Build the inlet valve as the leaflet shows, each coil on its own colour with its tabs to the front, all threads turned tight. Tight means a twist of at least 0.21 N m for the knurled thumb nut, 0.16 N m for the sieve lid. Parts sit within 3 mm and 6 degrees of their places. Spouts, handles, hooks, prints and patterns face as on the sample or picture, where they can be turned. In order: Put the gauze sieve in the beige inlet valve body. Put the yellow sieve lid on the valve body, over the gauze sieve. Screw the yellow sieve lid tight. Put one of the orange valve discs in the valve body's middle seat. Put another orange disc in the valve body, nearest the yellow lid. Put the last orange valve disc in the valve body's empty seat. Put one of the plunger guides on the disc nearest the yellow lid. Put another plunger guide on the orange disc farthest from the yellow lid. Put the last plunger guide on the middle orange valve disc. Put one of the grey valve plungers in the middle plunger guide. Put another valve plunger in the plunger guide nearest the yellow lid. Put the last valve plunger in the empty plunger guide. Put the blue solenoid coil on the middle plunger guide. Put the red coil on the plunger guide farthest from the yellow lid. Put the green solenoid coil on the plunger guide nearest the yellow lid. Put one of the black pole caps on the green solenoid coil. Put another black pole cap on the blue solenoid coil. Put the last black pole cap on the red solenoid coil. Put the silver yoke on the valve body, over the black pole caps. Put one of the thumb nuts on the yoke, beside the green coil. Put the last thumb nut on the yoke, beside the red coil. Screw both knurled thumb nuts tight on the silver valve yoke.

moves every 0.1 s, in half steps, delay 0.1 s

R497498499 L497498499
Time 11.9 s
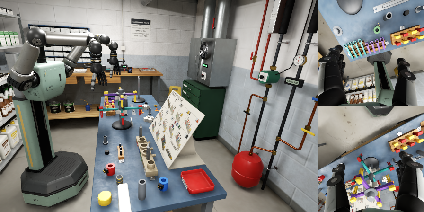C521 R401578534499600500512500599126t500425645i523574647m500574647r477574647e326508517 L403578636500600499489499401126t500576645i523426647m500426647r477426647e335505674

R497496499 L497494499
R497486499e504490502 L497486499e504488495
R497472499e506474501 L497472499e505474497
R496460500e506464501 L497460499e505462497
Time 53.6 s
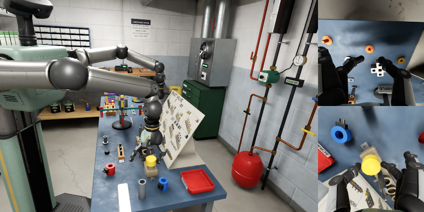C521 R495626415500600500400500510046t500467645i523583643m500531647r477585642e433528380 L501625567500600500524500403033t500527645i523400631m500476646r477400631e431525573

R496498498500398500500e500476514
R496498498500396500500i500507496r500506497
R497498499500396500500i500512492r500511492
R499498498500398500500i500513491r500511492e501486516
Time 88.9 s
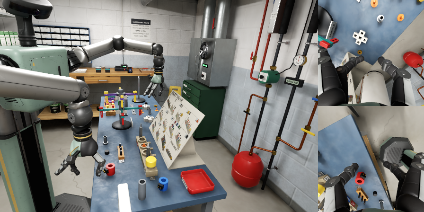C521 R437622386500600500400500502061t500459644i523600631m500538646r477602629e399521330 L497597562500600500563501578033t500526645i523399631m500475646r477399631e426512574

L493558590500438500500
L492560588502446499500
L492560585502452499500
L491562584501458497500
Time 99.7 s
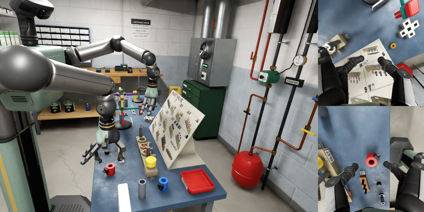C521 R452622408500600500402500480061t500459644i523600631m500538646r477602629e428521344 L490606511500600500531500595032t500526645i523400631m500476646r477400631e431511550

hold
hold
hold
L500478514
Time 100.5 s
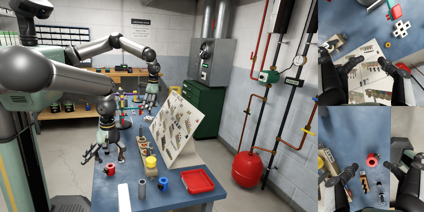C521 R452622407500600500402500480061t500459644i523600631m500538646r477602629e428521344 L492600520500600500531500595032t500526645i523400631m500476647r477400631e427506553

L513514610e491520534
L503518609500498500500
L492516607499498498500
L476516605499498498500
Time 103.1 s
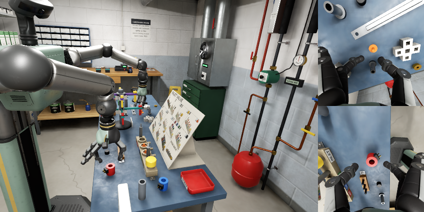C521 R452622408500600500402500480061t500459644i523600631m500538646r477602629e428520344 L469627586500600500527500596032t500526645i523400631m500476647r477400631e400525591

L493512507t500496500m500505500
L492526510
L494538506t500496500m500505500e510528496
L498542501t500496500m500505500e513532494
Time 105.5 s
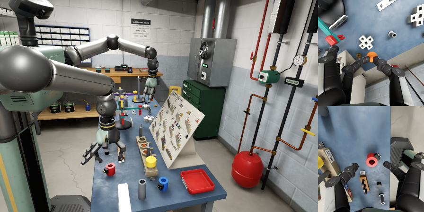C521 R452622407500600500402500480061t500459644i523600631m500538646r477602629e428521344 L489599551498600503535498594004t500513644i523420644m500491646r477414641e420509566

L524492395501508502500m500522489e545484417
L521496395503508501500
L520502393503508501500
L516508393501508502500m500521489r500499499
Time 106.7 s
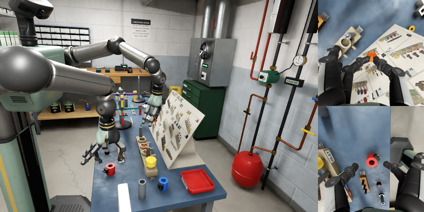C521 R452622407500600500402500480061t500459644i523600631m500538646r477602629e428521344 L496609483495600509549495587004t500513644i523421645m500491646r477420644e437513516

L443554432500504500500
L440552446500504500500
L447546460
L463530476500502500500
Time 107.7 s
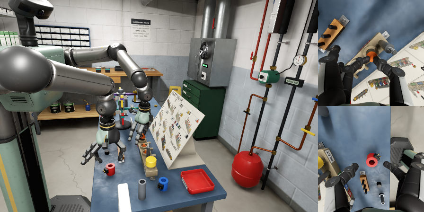C521 R452622407500600500402500480061t500459644i523600631m500538646r477602629e428521344 L482624466495599509552495585004t500513644i523421645m500491646r477423645e439522510

L498498504
hold
L498498504
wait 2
L494504501
L491510501
L492512503
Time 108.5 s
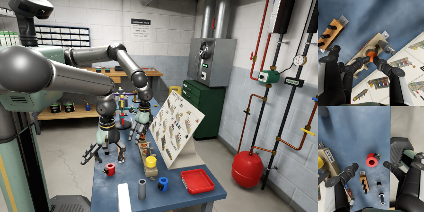C521 R452622407500600500402500480061t500459644i523600631m500538646r477602629e428521344 L481625466495599509552495585004t500513644i523421645m500491646r477423645e439522511

L496510505
L498508504
L498508501
L499506498
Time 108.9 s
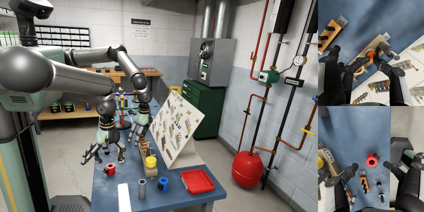C521 R452622407500600500402500480061t500459644i523600631m500538646r477602629e428521344 L481627467495599509552495585004t500513644i523421645m500491646r477423645e440524511

L498504497496500498500
L495504503483500496500
L496504512472500494500
L496500512478500495500
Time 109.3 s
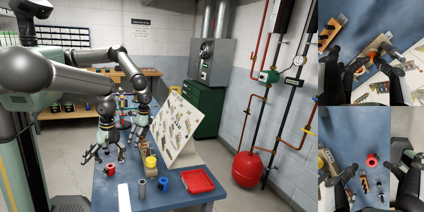C521 R452622407500600501402500480061t500459644i523600631m500538646r477602629e428521344 L481629466497600502552500585004t500513644i523421645m500491646r477423645e440525521

hold
hold
hold
hold
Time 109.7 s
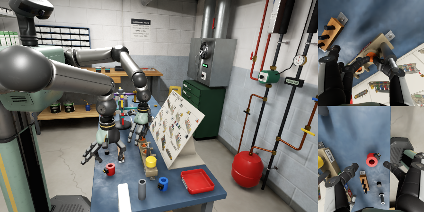C521 R452622407500600500402500480061t500459644i523600631m500538646r477602629e427521344 L481629467498600495552505585004t500513644i523421645m500491646r477423645e440525524

hold
L498500504t500494498m500510496
Lt500499500m500501500
Lt500501500m500499500
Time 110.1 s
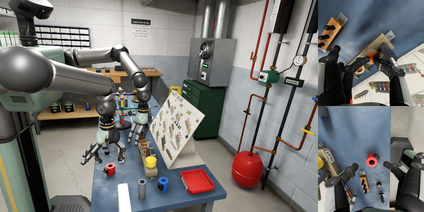C521 R452622407500600500402500480061t500459644i523600631m500538646r477602629e428521344 L481629467498600495552505585004t500513644i523421645m500491646r477423645e440525524

hold
L498496501t500501500m500500499
L497488502t500502500i500498499m500499499r500498499
L497468502t500506500i500496498m500495500r500495498e496476498
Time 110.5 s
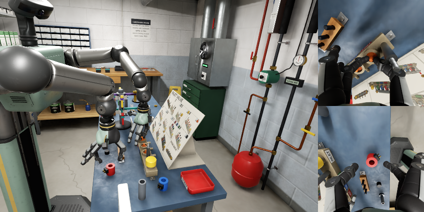C521 R452622407500600500402500480061t500459644i523600631m500538646r477602629e428521344 L481629467498600495552505585008t500514644i523421645m500489647r477423645e440525524

L498448504t500511500i500487492m500488500r500486493
L501422513t500513500i500483490m500487500r500485492
L504408526500502500500t500513500i500484490m500487500r500483490
L514408548t500508500i500488491r500487491
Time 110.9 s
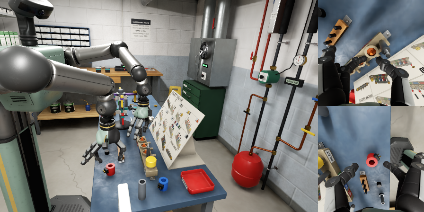C521 R452622407500600500402500480061t500459644i523600631m500538646r477602629e428521344 L481615469499600495552505585029t500525645i523407637m500478646r477409638e437514527

L520422570500502500500t500504500r500491493
L526446590503504501500i500496496
L531468601
L532482603500504500500r500498498e486486537
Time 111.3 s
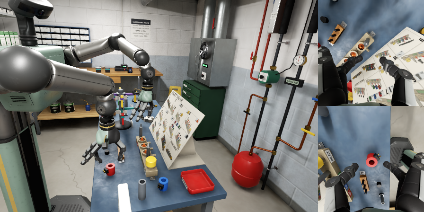C521 R452622407500600500402500480061t500459644i523600631m500538646r477602629e428521344 L486602482499600496554504584041t500530645i523402633m500472647r477399631e434508535

L531490606500504500500r500497497
L529492607502504499500
L525492607502504499500
L520492610502506499500
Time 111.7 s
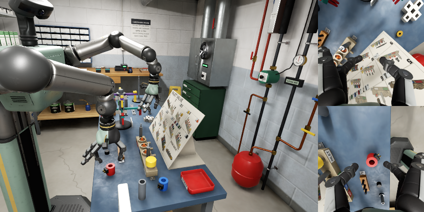C521 R452622407500600500402500480061t500459644i523600631m500538646r477602629e427521344 L494599508499600497557503582041t500530645i523402633m500472647r477400631e430505546

L513492610502506499500
L503492609502506499500
L491492610502506499500e476492541
L481492609502504499500e473490543
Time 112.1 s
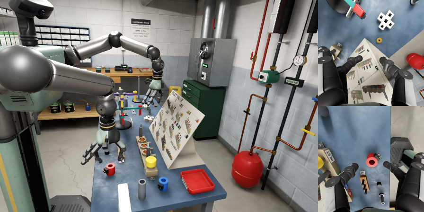C521 R452622407500600500402500480061t500459644i523600631m500538646r477602629e427521344 L496598530499600498561503579041t500530645i523402633m500472647r477400631e427505553

L474492609502504499500
L470492606502506499500
L469494605502506499500e472512549
L467504606502504499500
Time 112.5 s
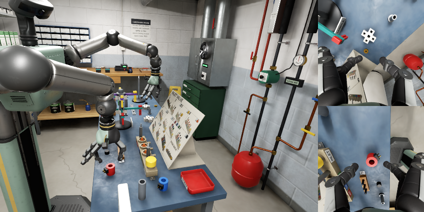C521 R452622407500600500402500480061t500459644i523600631m500538646r477602629e427521344 L492596554500600498564501577041t500530645i523402633m500472647r477400631e419503564

L470518602502504499500
L472542591e486536537
L476566574500502500500e495554534
L483588551500504500500e504566526
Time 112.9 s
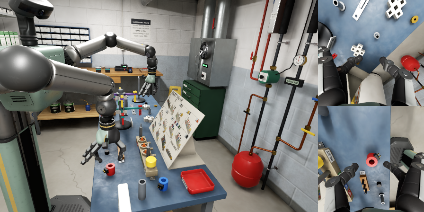C521 R452622407500600500402500480061t500459644i523600631m500538646r477602629e427521344 L485601576500600499566500575041t500530645i523402633m500472647r477400631e412508575

L490596532e509572518
L493586516502502499500e511564510
L496566505e509548504
L497536499e511524495
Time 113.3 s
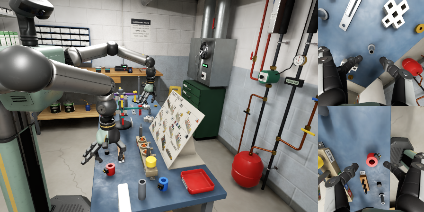C521 R452622408500600500402500480061t500459644i523600631m500538646r477602629e427521344 L483621585500600499568501574041t500530645i523402633m500472647r477400631e413522581

Le507510496
L498498497
hold
R497498502t500502500i500502498m500498500
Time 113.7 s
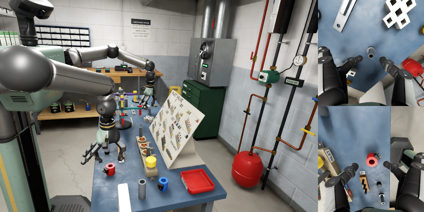C521 R452622407500600500402500480061t500459644i523600631m500538646r477602629e428521344 L483626585500600500568500574041t500530645i523402633m500472647r477400631e413526581

R489500521t500505500m500495500
R482502542t500509500
R473502566t500505500m500495500
R467502582t500504500i500503497m500495500
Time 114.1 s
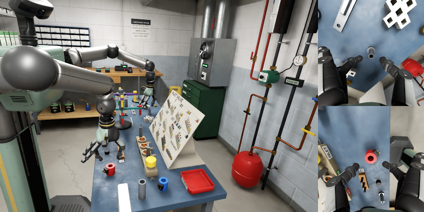C521 R450623412500600500402500480054t500463645i523600632m500535646r477602629e430521348 L483626585500600500568500574041t500530645i523402633m500472647r477400631e413526581

R462504590500502500500t500504500m500495500e550496584
R463504592m500495499
R461504593t500514497i500501499m500480494r500497503
R460504591t500502500i500504497m500499500r500501500
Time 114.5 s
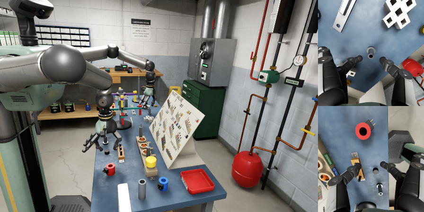C521 R442624432500600500402500481044t500468645i523599632m500530646r477602629e441520365 L483626585500600500568500574041t500530645i523402633m500472647r477400631e413526581

R462504590502502499500t500506499i500503497m500493499r500499501
R461504593t500496501i500504496m500509503r500501499e523506604
R461504593t500497501e515502606
R464502586r500504497e509508593
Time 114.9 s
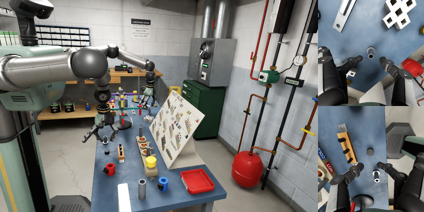C521 R434625452500600500402500482031t500473644i523601630m500522645r477600631e448522388 L483626585500600500568500574041t500530645i523402633m500472647r477400631e413526581

R469502571e504512578
R475502554500502500500m500501500r500502498 L498496497
R487500527
R495498508
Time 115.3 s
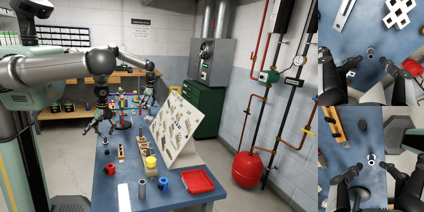C521 R428626469500600499402500482040t500471645i523603629m500528647r477603629e449523406 L483626585500600500568500574041t500530645i523402633m500472647r477400631e413525581

L498496497
hold
hold
hold
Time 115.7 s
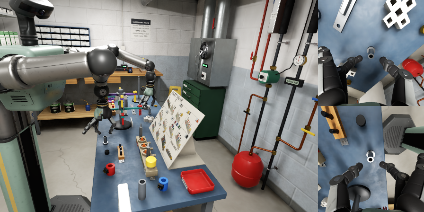C521 R427626470500600499402500482040t500471645i523603629m500528647r477603629e449523408 L483626585500600500568500574041t500530645i523402633m500472647r477400631e413525581

R500500496
R499500494
hold
hold
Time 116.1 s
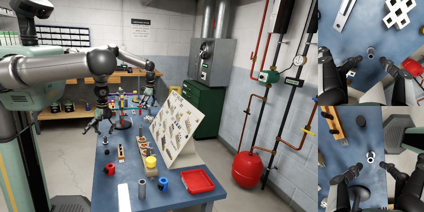C521 R427626470500600500402500482040t500471645i523603629m500528647r477603629e449523407 L483626585500600500568500574041t500530645i523402633m500472647r477400631e413525581

hold
R500516496t500503500m500497500
R500534493t500507500m500493500
R500542493t500510500m500490500
R500538496t500512500m500488500
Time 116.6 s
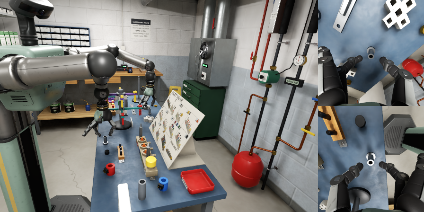C521 R428630469500600499402500483036t500473645i523603629m500526647r477603629e449526407 L483626585500600500568500574041t500530645i523402633m500472647r477400631e413525581

R498530497t500503500i500500501m500495499
R499518498t500514495i500497503m500479492r500496504
R496508498t500501500i500500501m500498500r500499500
R498502497m500502501r500500499
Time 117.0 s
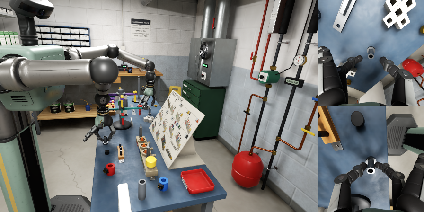C521 R428637469500600499402500482012t500483644i523601630m500513645r477601630e450531408 L483626585500600500568500574041t500530645i523402633m500472647r477400631e413525581

Rt500512496i500500499m500484494r500499501
Rt500524489i500495504m500466480r500496503
Rt500529484i500494505m500460473r500494505
R497494499t500525486i500494505m500464476r500494505
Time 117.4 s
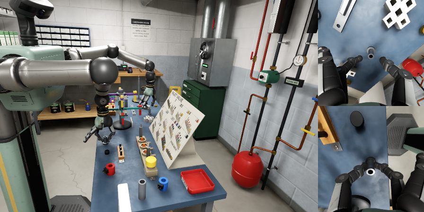C521 R428637469500600499402500482011t500484644i523600631m500513645r477600631e450531408 L483626585500600500568500574041t500530645i523402633m500472647r477400631e413525581

R499478498t500524488i500494505m500465479r500494505
R502460496t500522489i500493505m500467480r500493505
R516442488502502499500t500521490i500493504m500468481r500493504
R536434478502506499500i500493504m500468482r500493504
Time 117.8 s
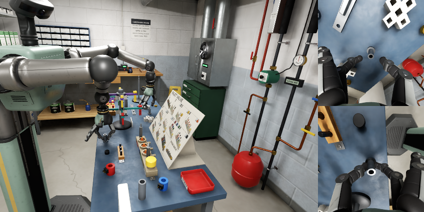C521 R428631468500600500402500482010t500485643i523592638m500513645r477591638e450526405 L483626585500600500568500574041t500530645i523402633m500472647r477400631e413525581

R560448464502508499500t500520491i500493504m500469483r500493504e493460440
R580470454503510498500i500493504r500493504e492474434
R587484450502512496500i500493504m500470483r500493504
R588490449502514496500t500519491i500494503m500470484r500494503
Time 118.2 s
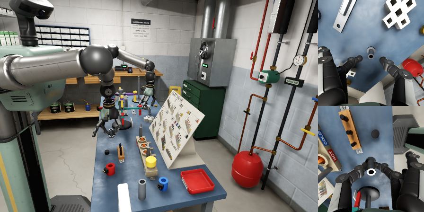C521 R441622462502600501401502488010t500485644i523584642m500513645r477584642e448520394 L483626585500600500568500574041t500530645i523402633m500472647r477400631e413526581

R585492451502516496500m500471484r500495502
R587492450503516493500t500519492i500497501
R587492450503514493500t500518492m500472485
R590492451501514494500e493496474
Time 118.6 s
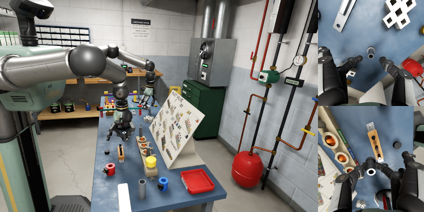C521 R461620451505600503400505500010t500485644i523579645m500513645r477578645e446520382 L483626585500600500568500574041t500530645i523402633m500472647r477400631e413526581

R590492451501512494500
R584494454502508496500m500473486
R564508462501506497500
R542520473t500517492
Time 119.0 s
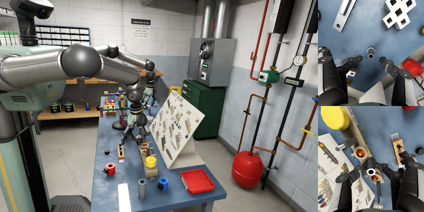C521 R481619441508600504401508508010t500485644i523577645m500513645r477577645e445519376 L483626585500600500568500574041t500530645i523402633m500472647r477400631e413526581

R518516487499502498500
R502504496
hold
hold
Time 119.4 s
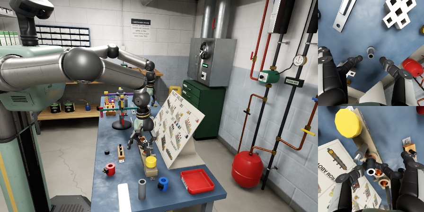C521 R487622438509600503401508510010t500485644i523577645m500513645r477577645e445522376 L483626585500600500568500574041t500530645i523402633m500472647r477400631e413525581

hold
hold
R498504501
R499510503
R501516502
